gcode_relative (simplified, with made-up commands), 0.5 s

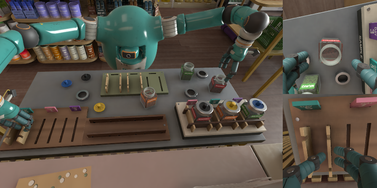R 609 -446 60, 0 0 -100, 2 100 0, 15, tips 0 -16 146, 12 15 146, -12 16 147. L 426 438 128, 1 -1 -100, 97 -26 1, 82, tips 0 50 145, 12 -49 147, -12 -49 147. Base. Camera 916 -33 595, -63 9 -77, 10 99 4

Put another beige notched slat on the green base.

T1 G91 G1 X0.3 Y-0.4 Z-9.2 A0.0 B0.0 C0.0 S13.2
T1 M100 (thumb) 0.0 2.5 0.0
T1 M100 (index) 0.0 -2.0 0.0
T1 M100 (middle) 0.0 -3.0 0.0
T2 G91 G1 X0.0 Y0.0 Z0.0 A0.0 B0.0 C0.0 S82.7
